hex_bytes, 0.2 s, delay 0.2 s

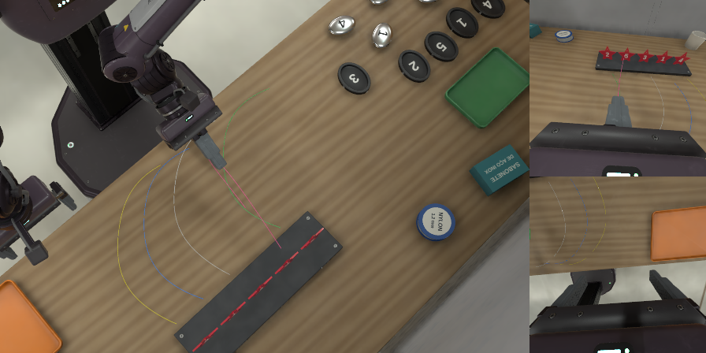R -362 983 225, 0 100 0, -73 0 -68, 110. L -83 1100 380, 54 58 -61, -75 0 -66, 0. Base. Camera 2038, 0 95 30, 100 0 0

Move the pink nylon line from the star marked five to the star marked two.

800800800800800800000826702806800800800FEF800800800
